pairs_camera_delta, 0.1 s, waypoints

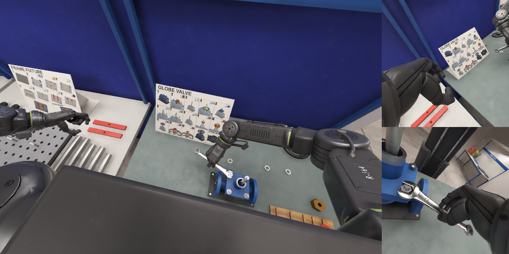R 108 170 665, -4 56 83, -67 60 -43, 12, tips 12 25 104, 21 50 106, 5 51 105, -8 36 47, -18 35 43. L -415 4 552, 39 54 75, -52 80 -31, 15, tips 14 -20 90, 14 -59 92, 6 -36 62, -8 -34 55, -18 -33 50. Base. Head 13 59. Camera 796, 0 -51 -86

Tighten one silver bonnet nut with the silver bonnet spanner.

R: position x=+9 y=-9 z=+5 rotation rx=+0.2 ry=+4.0 rz=+6.5 grip=-12 thumb thumb_x=+4 thumb_y=+21 thumb_z=-7 index index_x=-3 index_y=-14 index_z=-6 middle middle_x=+0 middle_y=-10 middle_z=-4 ring ring_x=+0 ring_y=-1 ring_z=+1 little little_x=+1 little_y=-1 little_z=+0 | L: position x=+0 y=+0 z=+0 rotation rx=+0.0 ry=+0.0 rz=+0.0 grip=+1 thumb thumb_x=+0 thumb_y=+1 thumb_z=+1 index index_x=+0 index_y=-1 index_z=+0 middle middle_x=+0 middle_y=+0 middle_z=+0 ring ring_x=+0 ring_y=+0 ring_z=+0 little little_x=+0 little_y=+0 little_z=-1 | base forward=+0 left=+1 turn_left=+0.0 | head pan=-0.6 tilt=-0.1
